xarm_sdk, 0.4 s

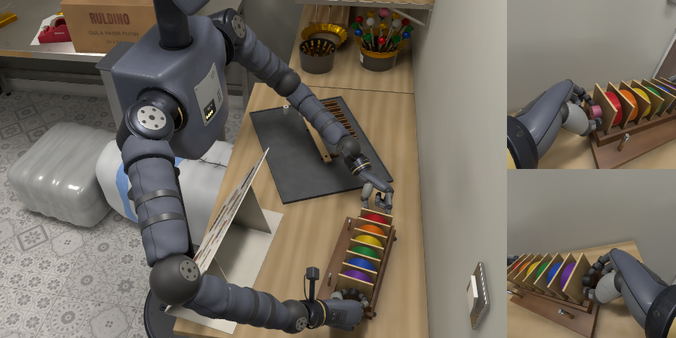R 556 -209 67, 4 81 -59, 100 -6 -2, 16, tips 12 25 124, 16 69 125, 7 45 63, -10 41 56, -22 42 51. L 570 64 67, 12 -73 -67, -97 6 -23, 17, tips 16 -24 124, 16 -67 125, 7 -45 64, -10 -41 57, -21 -41 52. Base. Camera 595 -914 1170, -27 67 -69, 94 33 -4
right.set_servo_cartesian([556.0, -209.3, 67.0, -178.5, -54.1, 85.6])
right.set_gripper_position(145)
right.move_thumb(11.9, 25.2, 124.2)
right.move_index(15.9, 68.8, 124.6)
right.move_middle(6.7, 44.5, 63.4)
right.move_ring(-9.7, 41.0, 56.4)
right.move_little(-22.0, 41.6, 51.3)
left.set_servo_cartesian([569.6, 63.7, 66.8, -160.8, -44.5, -107.1])
left.set_gripper_position(149)
left.move_thumb(16.4, -24.1, 124.3)
left.move_index(15.9, -67.1, 125.2)
left.move_middle(6.5, -44.7, 64.0)
left.move_ring(-9.6, -40.7, 56.9)
left.move_little(-21.4, -40.9, 51.9)
base.move(0.0, 0.0, 0.0)

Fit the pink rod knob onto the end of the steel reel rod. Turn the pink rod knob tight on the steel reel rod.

right.set_servo_cartesian([554.9, -210.5, 67.6, -208.6, -50.5, 109.4])
right.set_gripper_position(0)
right.move_thumb(14.9, 30.5, 124.2)
right.move_index(14.9, 62.3, 125.7)
right.move_middle(5.7, 43.5, 74.4)
right.move_ring(-9.7, 40.0, 66.4)
right.move_little(-21.0, 38.6, 59.3)
left.set_servo_cartesian([572.0, 64.7, 66.0, -214.7, -40.4, -69.4])
left.set_gripper_position(99)
left.move_thumb(14.8, -28.6, 124.2)
left.move_index(15.0, -65.3, 125.2)
left.move_middle(6.5, -43.7, 74.0)
left.move_ring(-9.6, -39.7, 65.9)
left.move_little(-21.4, -38.9, 59.9)
base.move(-0.2, 0.0, 0.0)
